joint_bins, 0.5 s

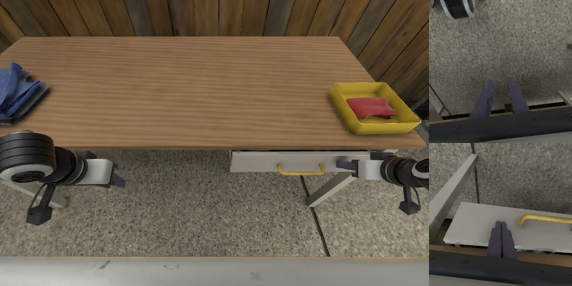R joints -56 121 -5 110 160 18 -39, 445 -430 701, 56 6 -83, -2 100 6, 1. L joints 72 75 -96 137 56 -72 68, 351 283 761, 25 0 -97, -1 100 0, 31. Torso joints 292. Base. Head 0 55. Camera 143 0 1250, 58 0 -81, 0 -100 0

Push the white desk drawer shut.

121 137 131 122 118 127 147 11 127 128 128 127 127 129 128 61 129 128 128 128 128 128
